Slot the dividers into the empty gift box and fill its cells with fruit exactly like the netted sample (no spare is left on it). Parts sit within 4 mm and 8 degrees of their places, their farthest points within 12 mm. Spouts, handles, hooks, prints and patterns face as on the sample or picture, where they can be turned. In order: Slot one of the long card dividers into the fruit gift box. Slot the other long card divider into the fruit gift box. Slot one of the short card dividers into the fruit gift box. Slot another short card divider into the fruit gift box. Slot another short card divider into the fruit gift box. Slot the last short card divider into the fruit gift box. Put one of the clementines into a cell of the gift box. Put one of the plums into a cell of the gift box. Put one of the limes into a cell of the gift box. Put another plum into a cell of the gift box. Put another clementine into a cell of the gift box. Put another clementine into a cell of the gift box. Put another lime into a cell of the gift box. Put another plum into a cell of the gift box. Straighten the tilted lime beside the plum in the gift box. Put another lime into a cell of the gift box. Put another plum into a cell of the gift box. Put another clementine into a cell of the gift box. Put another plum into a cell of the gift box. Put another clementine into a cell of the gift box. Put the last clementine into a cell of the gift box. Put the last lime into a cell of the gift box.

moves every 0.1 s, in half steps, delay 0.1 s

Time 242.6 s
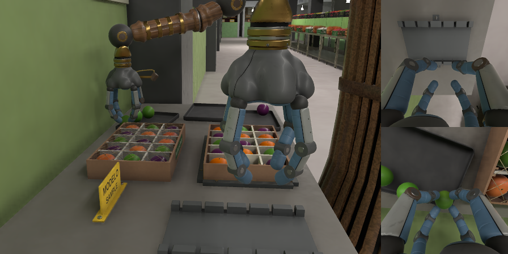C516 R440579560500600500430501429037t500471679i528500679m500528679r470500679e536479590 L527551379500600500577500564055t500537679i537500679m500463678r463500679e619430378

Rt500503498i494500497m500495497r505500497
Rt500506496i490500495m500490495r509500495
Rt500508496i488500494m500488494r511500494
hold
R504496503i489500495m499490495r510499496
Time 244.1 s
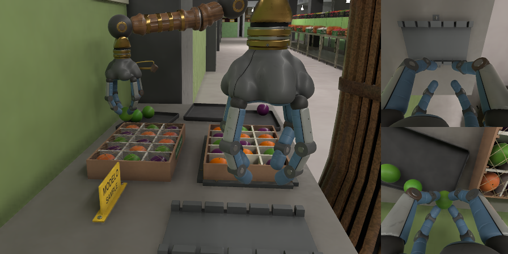C516 R440571560500600500430501429034t500473678i526500678m500526678r472500678e538480591 L527551378501600500577500564055t500537679i537500679m500463678r463500679e619430378

R525454478e512508502
R544456454
R560474435500502500500
R571490422
R574500417
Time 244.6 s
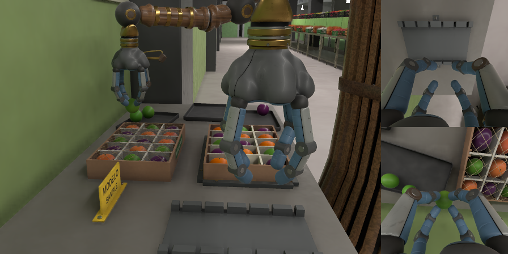C516 R450561549500600500429500429034t500473678i526500678m500526678r472500678e546485591 L527551379500600500577500564055t500537679i537500679m500463678r463500679e619430378

R574500417500502498500
R573500419
R573500421498502500500
R573500421498502500500
R573500421498502500500
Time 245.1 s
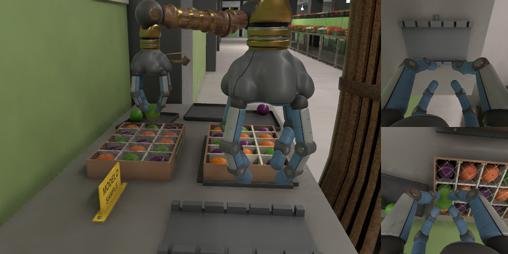C516 R470562526500600500428500431034t500473678i526500678m500526678r472500678e557491585 L527551379501600500577500564055t500537679i537500679m500463678r463500679e619430378

R571498418498502500500
R573498419500502498500
R573498421500502498500
R571498420498502500500
R571498420498502500500
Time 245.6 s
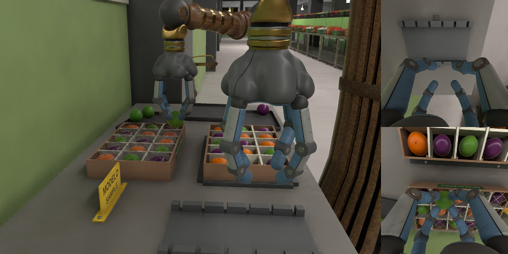C516 R490562504500600501426501432034t500473678i526500678m500526678r472500678e564494578 L527551378500600500577500564055t500537679i537500679m500463678r463500679e619430378

R573498419498502500500
R573498419498502500500
R571498420498502500500i491500496
R571498420
R573498421500502500500
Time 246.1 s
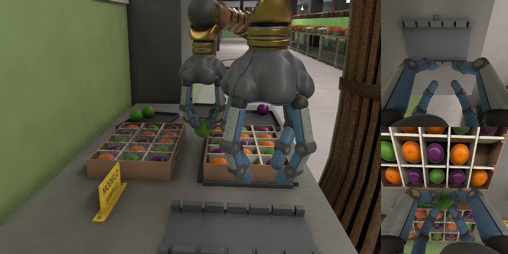C516 R509562481500600500425500434034t500473678i526500678m500526678r472500678e567493570 L527551379500600500577500564055t500537679i537500679m500463678r463500679e619430378

R573498421e493484456
R571498420498502500500e491480453
R571498422
R565498429498502500500
R546510452
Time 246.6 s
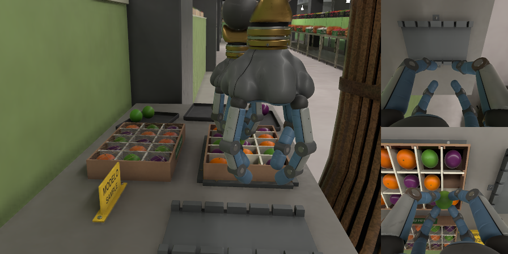C516 R529562459500600501424500435034t500473678i526500678m500526678r472500678e567489557 L527551378500600500577500564055t500537679i537500679m500463678r463500679e619430378

R523520476
R509516496
hold
hold
hold
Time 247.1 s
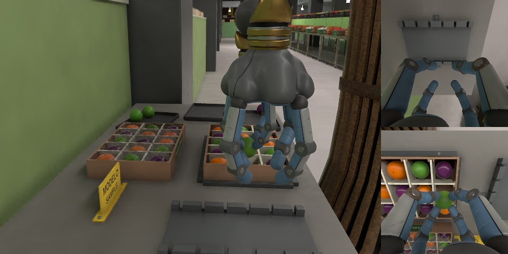C516 R533565454500600500423500436034t500473678i526500678m500526678r472500678e568487552 L527551379500600500577500564055t500537679i537500679m500463678r463500679e619430378

R500512502
R498526502
R499532504
R499530504
R502522502
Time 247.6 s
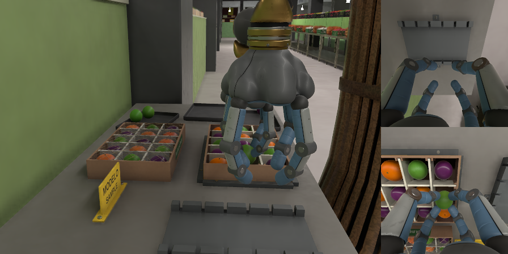C516 R533571454500600501424500436034t500473678i526500678m500526678r472500678e568487552 L527551378500600500577500564055t500537679i537500679m500463678r463500679e619430378

R502510502t500506497i493500497m499493496r508500496
Rt500502499i498500499m500498499r503500499
Rt500499500i501500500m500501500r499500500
R502498502t500498500i501500500m500501500
Rt500498500i502500500m500502500r498500500
